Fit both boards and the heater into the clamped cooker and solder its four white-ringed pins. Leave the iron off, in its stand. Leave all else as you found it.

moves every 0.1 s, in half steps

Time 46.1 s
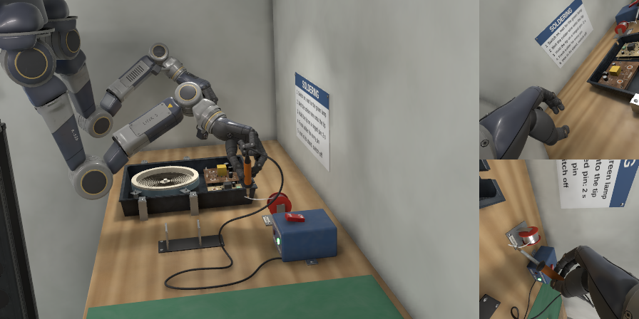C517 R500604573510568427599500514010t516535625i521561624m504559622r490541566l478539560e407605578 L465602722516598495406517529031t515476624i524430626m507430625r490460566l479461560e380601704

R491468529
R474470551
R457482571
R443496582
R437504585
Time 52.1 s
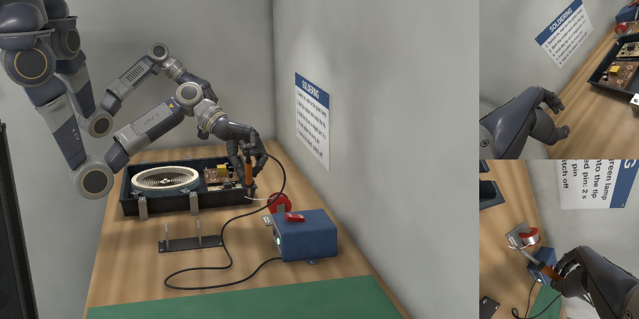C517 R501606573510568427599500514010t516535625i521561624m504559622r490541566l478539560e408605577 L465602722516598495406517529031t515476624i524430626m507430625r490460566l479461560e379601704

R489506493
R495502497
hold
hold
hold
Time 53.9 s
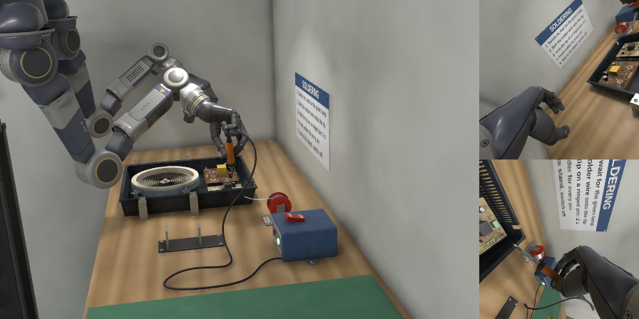C517 R489600601511568427599500514010t516535625i521561624m504559622r490541566l478539560e411602585 L465602722516598495406517529031t515476624i524430626m507430625r490460566l479461560e380601704

R456502590
R456502590
R456504590
R457514586
R463524577
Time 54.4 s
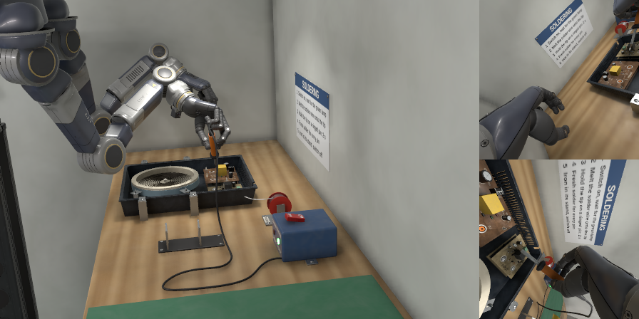C517 R477603626511568427599500514010t517535625i521561624m504559622r490541566l478539560e410598597 L465602722516598495406517529031t515476624i524430626m507430625r490460566l479461560e380601704

R477534550
R490538524
R496530507
R498518501
R498508499
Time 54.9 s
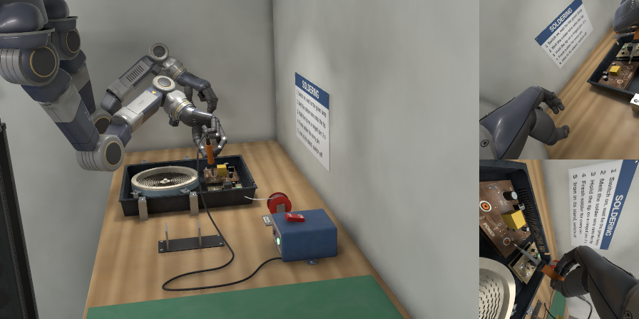C517 R475611632510568427599500514010t517535625i521561624m504559622r490541566l478539560e409597599 L465602722516599495406517529031t515476624i524430626m507430625r490460566l479461560e380601704

hold
hold
hold
R499506498
R496512499
R496514499
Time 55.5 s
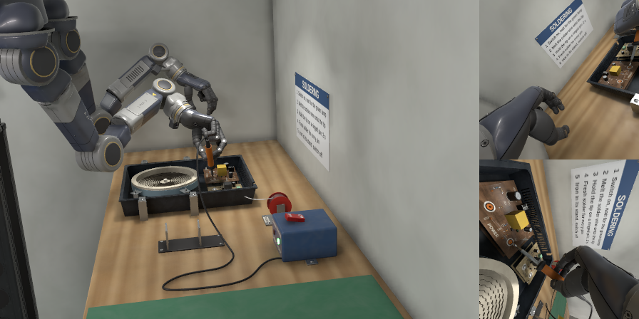C517 R475613632510568427599500514010t517535625i521561624m504559622r490541566l478539560e409598599 L465602722516598495406517529031t515476624i524430626m507430625r490460566l479461560e380601704

R498512499
hold
R499502498
hold
hold
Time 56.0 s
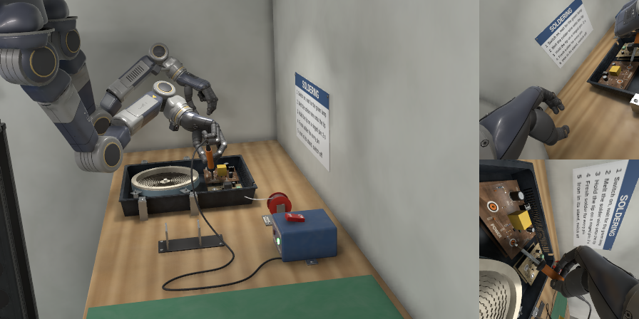C517 R475614632510568427599500514010t516535625i521561624m504559622r490541566l478539560e408598599 L465602722516598495406517529031t515476624i524430626m507430625r490460566l479461560e380601704

hold
hold
hold
hold
hold
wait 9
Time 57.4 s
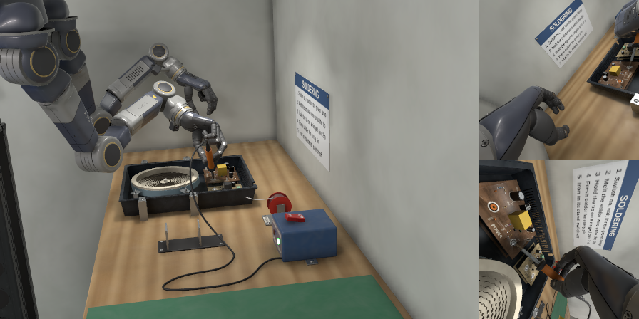C517 R475614632510568427599500514010t517535625i521561624m504559622r490541566l478539560e408598599 L465602722516598495406517529031t515476624i524430626m507430625r490460566l479461560e380601704

hold
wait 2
R499486498
R499468496
R501446490
R506432479
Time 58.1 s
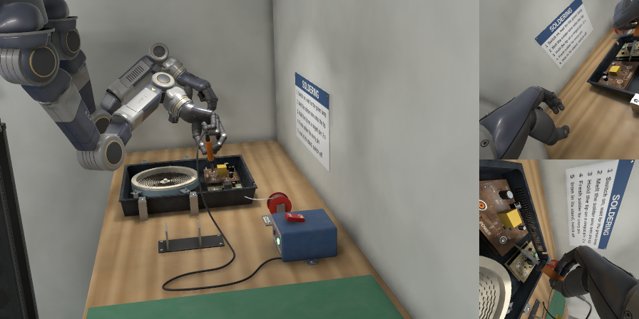C517 R475606631510568427599500514010t517535625i521561624m504559622r490541566l478539560e409597600 L465602722516598495406517529031t515476624i524430626m507430625r490460566l479461560e380601704

R519444451
R534468424
R542488410
R543496406
R543498406
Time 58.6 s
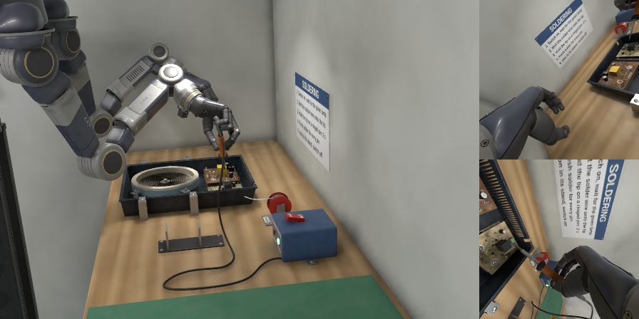C517 R486600610510568427599500514010t517535625i521561624m504559622r490541566l478539560e411600592 L465602722516598495406517529031t515476624i524430626m507430625r490460566l479461560e380601704

R543498406
R543500406
R543500406
R543500406
R540502409
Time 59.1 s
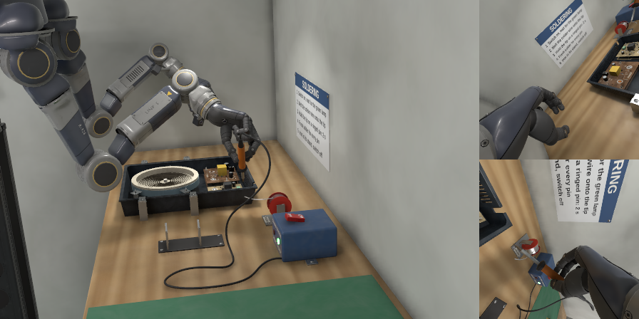C517 R498600584510568427599501514010t517535625i521561624m504559622r490541566l478539560e411603582 L465602722516598495406517529031t515476624i524430626m507430625r490460566l479461560e380601704

R528512425
R514522446
R502522469
R495518486
R490516491
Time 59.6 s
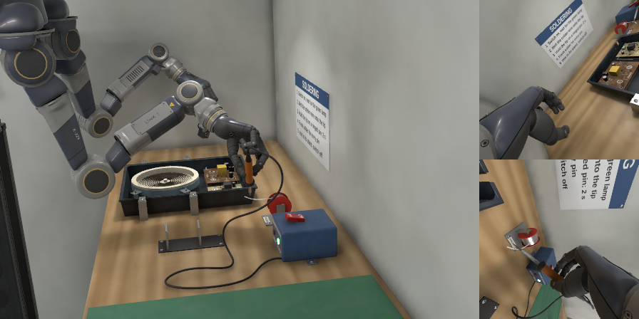C517 R501605574510568427599500514010t517535625i521561624m504559622r490541566l478539560e409605578 L465602722516598495406517529031t515476624i524430626m507430625r490460566l479461560e380601704

R488510491
R490504491
hold
hold
hold
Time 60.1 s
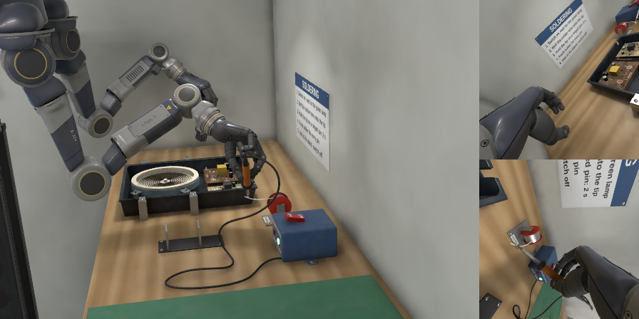C517 R500606573510568427599500514010t517535625i521561624m504559622r490541566l478539560e407606576 L465602722516598495406517529031t515476624i524430626m507430625r490460566l479461560e380601704

hold
hold
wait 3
R501486502
R504474509
R496466530
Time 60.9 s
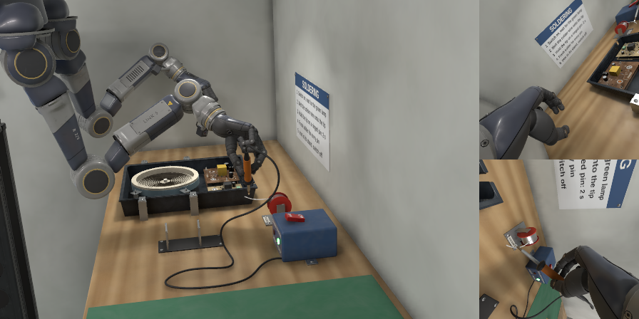C517 R500603574510568427599500514010t517535625i521561624m504559622r490541566l478539560e409605578 L465602722516598495406517529031t515476624i524430626m507430625r490460566l479461560e380601704

R485470556
R473482580
R463494594
R460500599
R460500599e502486542
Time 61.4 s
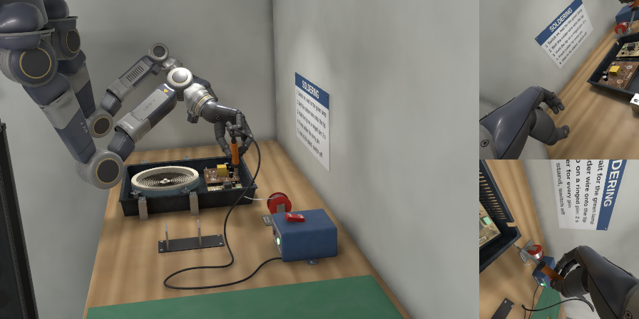C517 R492600599511568427599500514010t517535625i521561624m504559622r490541566l478539560e411602585 L465602722516598495406517529031t515476624i524430626m507430625r490460566l479461560e380601704

R460502597
R460502599
R460502599
R460502599
R460500597
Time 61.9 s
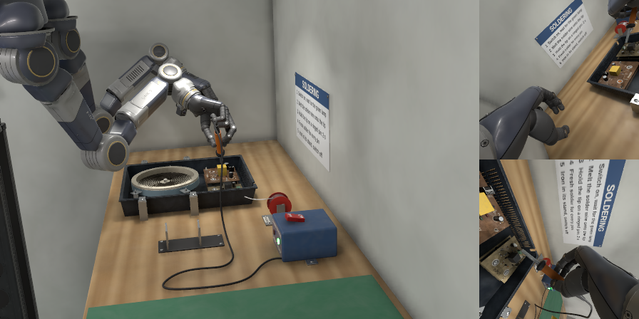C517 R481601626511568427599500514010t517535625i521561624m504559622r490541566l478539560e412597598 L465602722516599495406517529031t515476624i524430626m507430625r490460566l479461560e380600704

R462502598
R463512596
R465522588
R477532558
R489538528
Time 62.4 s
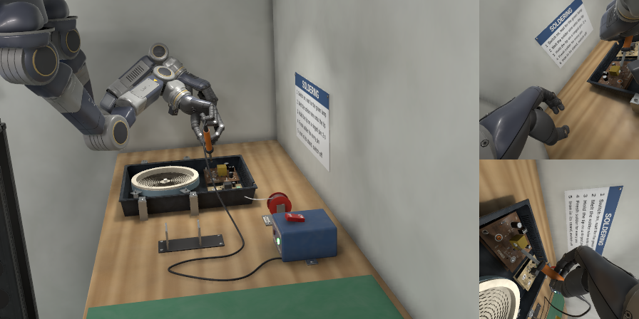C517 R473607648510567427599500514010t517535625i521561624m504559622r490541566l478539560e411588612 L465602722516598495406517529031t515476624i524430626m507430625r490460566l479461560e380600704

R496532509
R498518501
R498508499
hold
R499498498
hold
